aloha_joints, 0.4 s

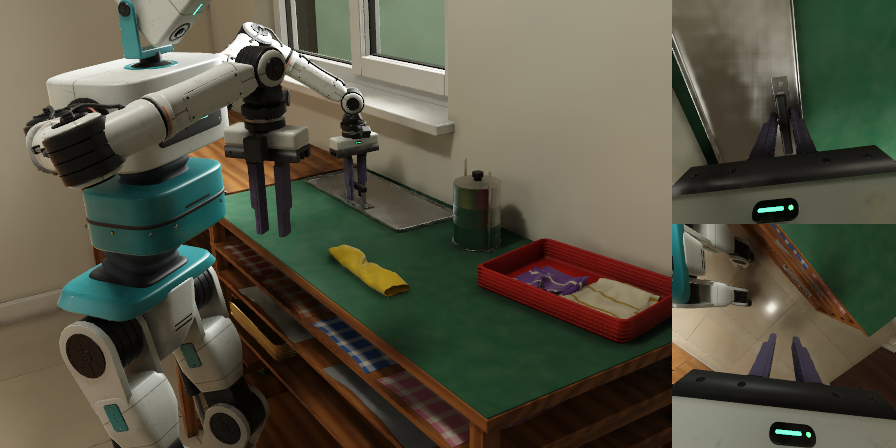R joints 102 42 -82 111 -76 102 -19, 402 -162 262, 0 0 -100, 100 1 0, 29. L joints 58 112 -96 90 104 -55 -63, 178 667 27, 0 0 -100, -58 -81 0, 25. Torso joints 379. Base. Camera 1006 -1166 702, -41 84 -35, 91 42 -5
[1.011, 1.954, -1.669, 1.571, 1.811, -0.962, -1.093, 0.19, 1.775, 0.724, -1.430, 1.929, -1.323, 1.776, -0.337, 0.23, 0.379, 0.000, 0.000, 0.000]

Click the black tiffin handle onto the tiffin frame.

[1.011, 1.966, -1.652, 1.580, 1.809, -0.978, -1.092, 0.00, 1.775, 0.726, -1.430, 1.930, -1.323, 1.776, -0.338, 0.23, 0.379, 0.000, 0.000, 0.000]
